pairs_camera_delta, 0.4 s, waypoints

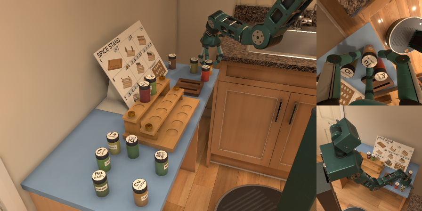R 256 -223 1365, 3 82 57, 11 56 -82, 49, tips 0 -33 152, 29 17 153, -28 16 152. Base. Camera 680, -3 -82 -57

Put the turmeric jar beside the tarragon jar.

position x=+0 y=+1 z=+1 rotation rx=+0.1 ry=+0.0 rz=+0.0 grip=-9 thumb thumb_x=+0 thumb_y=+5 thumb_z=+0 index index_x=-5 index_y=-3 index_z=+0 middle middle_x=+4 middle_y=-2 middle_z=+0 | base forward=+0 left=+0 turn_left=+0.0
